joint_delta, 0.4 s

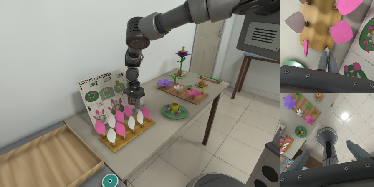R joints 138 28 -94 134 -71 43 -147, 341 -157 613, 0 0 -100, -20 -98 0, 110. L joints 65 41 -114 58 -53 11 47, 464 447 69, -17 -8 -98, 89 42 -19, 6. Torso joints 928. Base. Camera -318 726 623, 82 -31 -49, -35 -94 0

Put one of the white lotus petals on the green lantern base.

R500500500501500500501500 L506506502512495496503495 B500500500
